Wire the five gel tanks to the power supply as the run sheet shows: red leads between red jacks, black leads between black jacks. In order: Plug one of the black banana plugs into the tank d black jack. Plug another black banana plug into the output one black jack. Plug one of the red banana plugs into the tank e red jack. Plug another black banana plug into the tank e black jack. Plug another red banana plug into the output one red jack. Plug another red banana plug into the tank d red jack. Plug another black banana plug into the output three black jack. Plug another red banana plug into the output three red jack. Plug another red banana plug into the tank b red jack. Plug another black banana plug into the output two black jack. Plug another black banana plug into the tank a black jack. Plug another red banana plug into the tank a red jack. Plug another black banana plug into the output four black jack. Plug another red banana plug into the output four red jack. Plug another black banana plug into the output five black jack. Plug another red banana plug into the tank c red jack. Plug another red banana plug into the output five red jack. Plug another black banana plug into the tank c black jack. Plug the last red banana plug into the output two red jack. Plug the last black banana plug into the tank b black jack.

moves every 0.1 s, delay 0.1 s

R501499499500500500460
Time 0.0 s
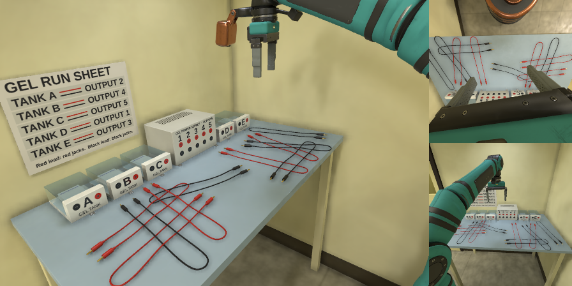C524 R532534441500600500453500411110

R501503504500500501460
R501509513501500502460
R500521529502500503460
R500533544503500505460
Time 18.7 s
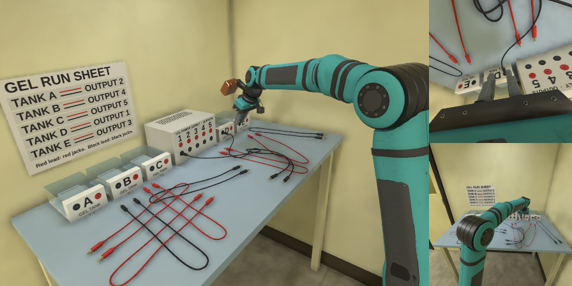C524 R526602536467587536425500434025

R556529553501505500500
R548535548502505501500
R533536536501504500500
R518533522501503500500
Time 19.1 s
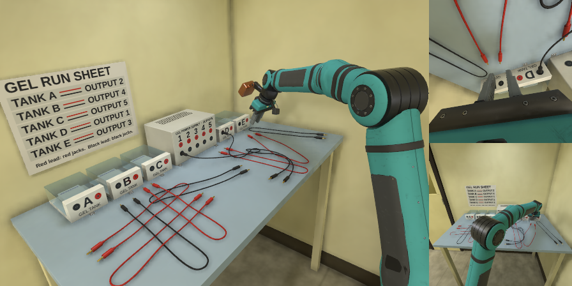C524 R543613553469587539422499438025

R506528511
R500526505
R498523503
R498520502
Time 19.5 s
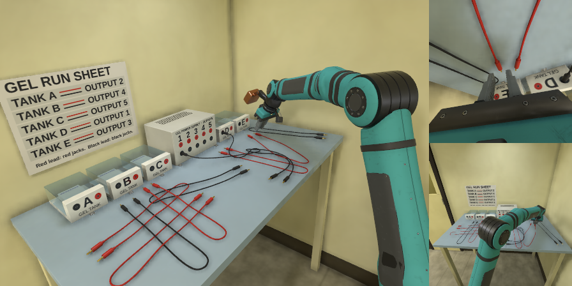C524 R544622556469587539421500439025

R498515502
R499510501
hold
R500501499
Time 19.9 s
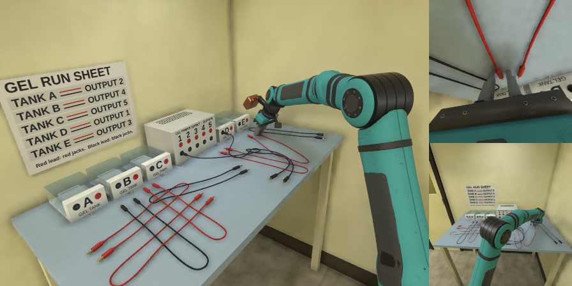C524 R543627557469587539421500439025

hold
hold
R500498499500500500475
hold
hold
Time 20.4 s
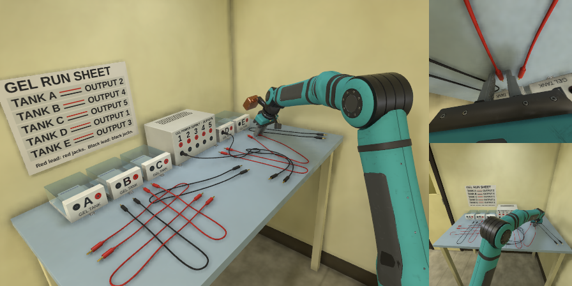C524 R543627557470587540421500439012

hold
R501497499
R501490499
R501481500
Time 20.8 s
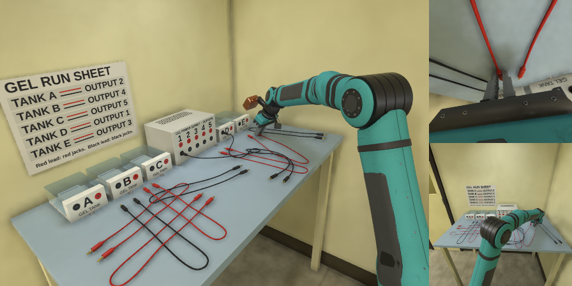C524 R543627557470587539421500439011

R501468506501498500500
R501462516501495500500
R501464530500492500500
R500471541500490501500
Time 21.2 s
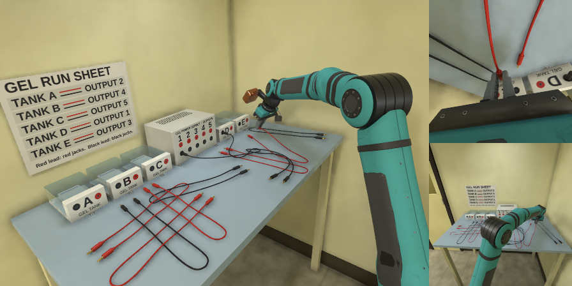C524 R544615563468587538424500434011

R499481545500488501500
R497489542501488501500
R497496532501489501500
R496500521501492501500
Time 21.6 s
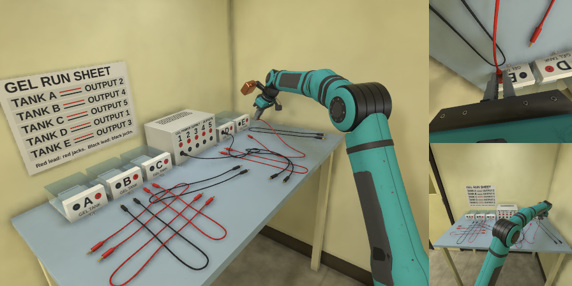C524 R543612576463586534433500426011

R497500510501495501500
hold
hold
R500498499
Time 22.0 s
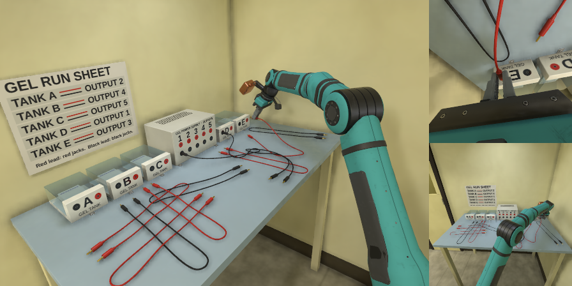C524 R542612579461586533436500423011

hold
R500499499
R498504501
R495512503
R492516505
R492513505
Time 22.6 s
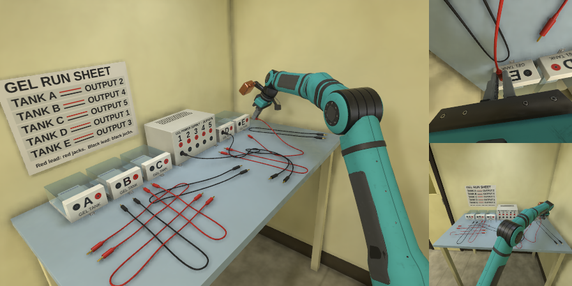C524 R541616580461586533436500423011

R492506505
R492501506
R490499507
R489498508
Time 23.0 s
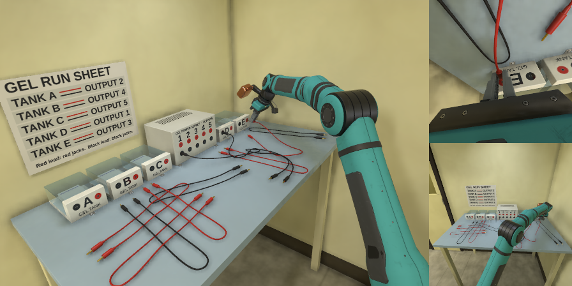C524 R538617582461586533436500423011

R488499508
R489499508
R491499506
hold
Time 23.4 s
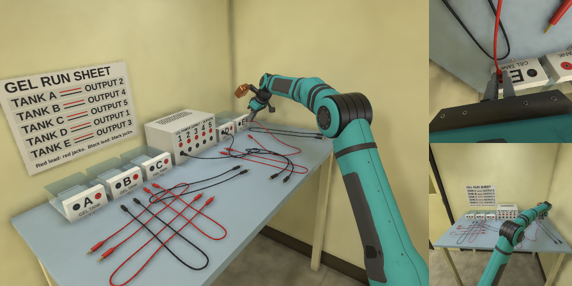C524 R536617584461587532436500423011

hold
hold
R498499501
R501499498
hold
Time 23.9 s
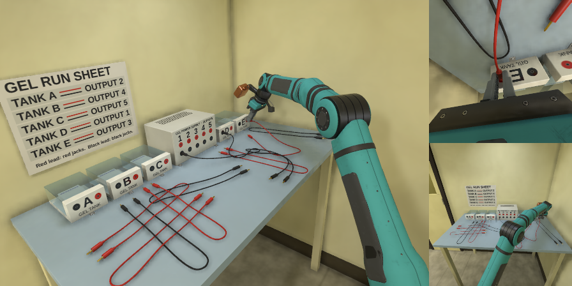C524 R536617584461587532436500423011

R501499498
hold
hold
R500499498500499500515
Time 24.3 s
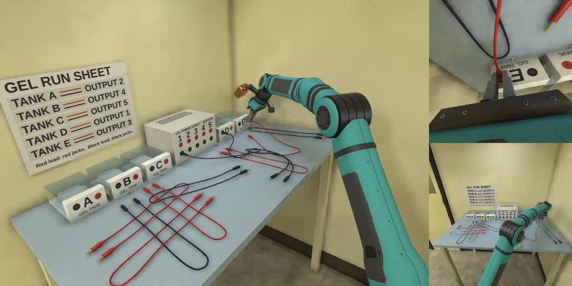C524 R536618584461586533436500423011

hold
hold
hold
R503492497
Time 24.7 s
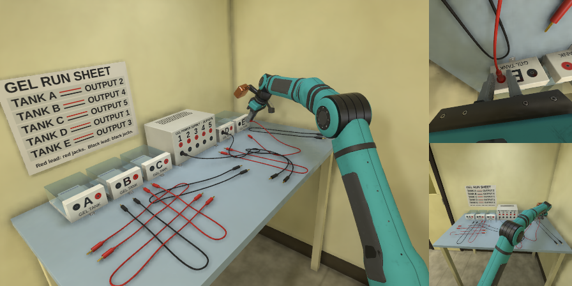C524 R536618584461586532437500423026

R506482494
R511468484500498500500
R517456469500495500500
R520453451500489500500
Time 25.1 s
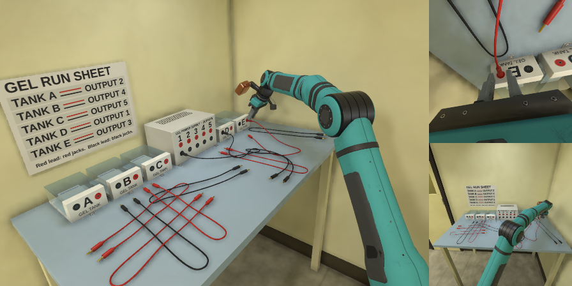C524 R538610580460586531438500421026

R521458436500483500500
R518469426500478500500
R516479420499473500500
R514486417499471500500
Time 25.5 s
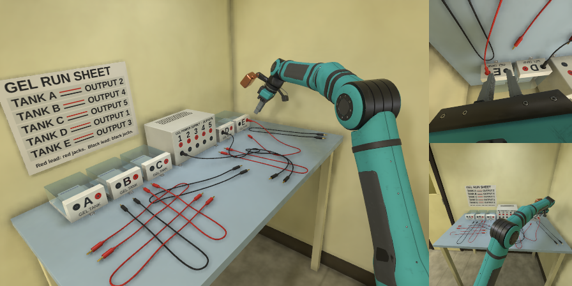C524 R545598554453586520461501408026

R514490416499469500500
R512493416499469500500
R511496415499469500500
R511499415499469499500
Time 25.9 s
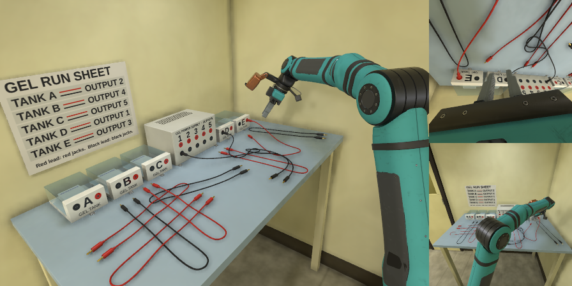C524 R548596531449586506490501400026

R511502415499469499500
R510504415499469499500
R509507415499469500500
R508509415499469500500
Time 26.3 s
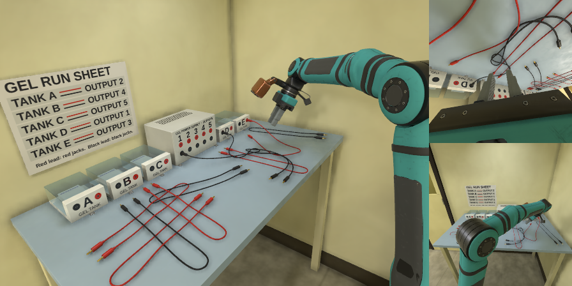C524 R552598499452586486529501404026

R508512416499468500500
R508515416499468499500
R507519417499469499500
R506525420499471499500
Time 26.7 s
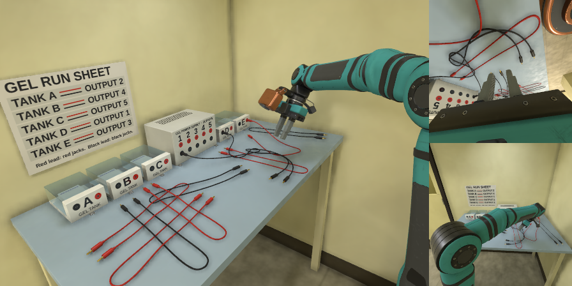C524 R554603476459587472557501418026

R504533424499474499500
R502537436499478499500
R501535455499484499500
R499531473499489500500
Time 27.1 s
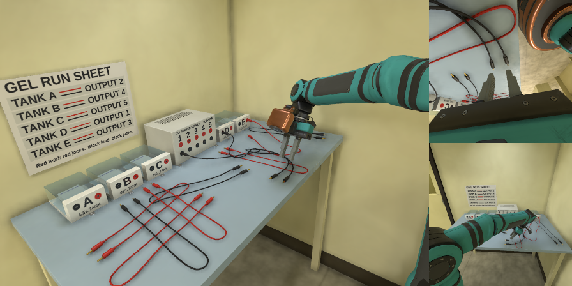C524 R554615453468587462578500437026

R498527486
R498525492
R498523494
R498519495
